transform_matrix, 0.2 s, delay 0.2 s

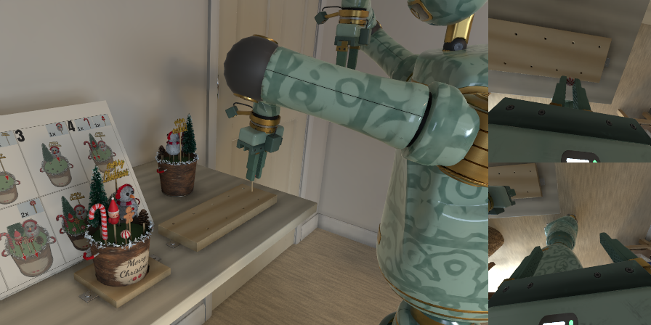R 278 -223 1171, 0 0 -100, -17 -99 0, 110. L 453 -56 944, 14 -6 -99, -41 -91 0, 14. Camera 240 799 1289, 25 -91 -34, -96 -29 5
right matrix: 0.985 -0.171 0.002 0.278 -0.171 -0.985 0.001 -0.223 0.002 -0.002 -1.000 1.171; gripper: 0.110
left matrix: 0.900 -0.415 0.136 0.453 -0.410 -0.910 -0.062 -0.056 0.149 0.000 -0.989 0.944; gripper: 0.014

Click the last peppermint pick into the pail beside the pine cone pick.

right matrix: 0.985 -0.171 0.002 0.278 -0.171 -0.985 0.000 -0.222 0.002 -0.001 -1.000 1.172
left matrix: 0.895 -0.424 0.137 0.480 -0.418 -0.906 -0.067 0.036 0.152 0.003 -0.988 0.962; gripper: 0.000
